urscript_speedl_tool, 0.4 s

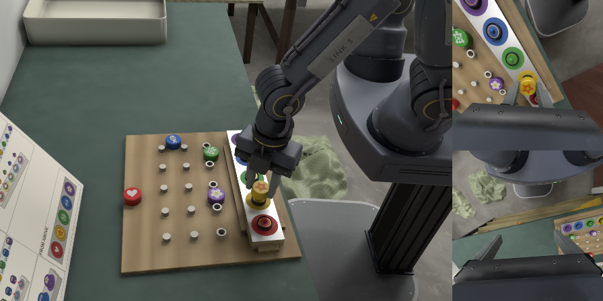R 194 373 972, 0 100 0, -2 0 -100, 110. L 112 605 567, 0 100 0, 89 0 -46, 35. Base. Camera 679, 5 67 74, 100 -7 0

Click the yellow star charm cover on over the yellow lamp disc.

speedl(in_tool([0.001, -0.001, 0.000, 0.00, 0.00, 0.00]), a=5) # right
rq_move(0) # right
speedl(in_tool([-0.001, -0.002, 0.056, 0.00, 0.00, 0.00]), a=5) # left
rq_move(193) # left
set_base([0.000, 0.000, 0.000])
